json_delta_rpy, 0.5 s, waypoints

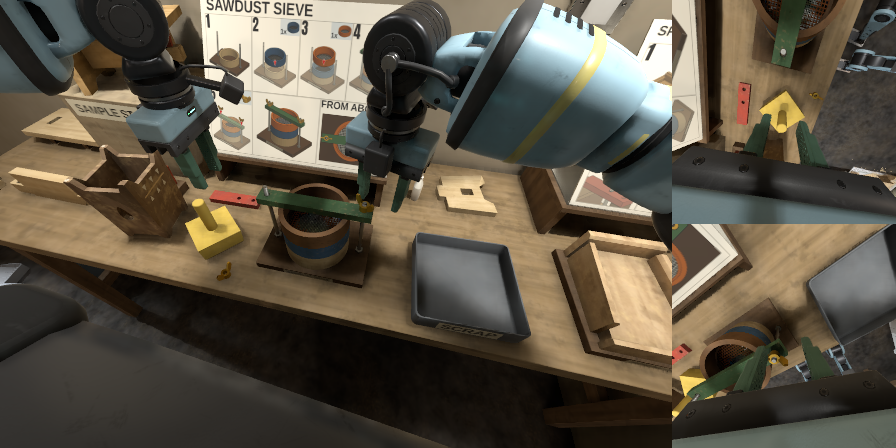R 514 36 948, 0 0 -100, -27 -96 0, 48. L 468 318 970, 0 0 -100, -100 -6 0, 36. Base. Camera 205 21 1250, 60 17 -78, 28 -96 0

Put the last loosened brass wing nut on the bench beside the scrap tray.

{"right": {"position": {"x": -10.8, "y": 20.9, "z": -9.0}, "rotation": {"roll": 0.1, "pitch": -0.2, "yaw": 0.1}}}
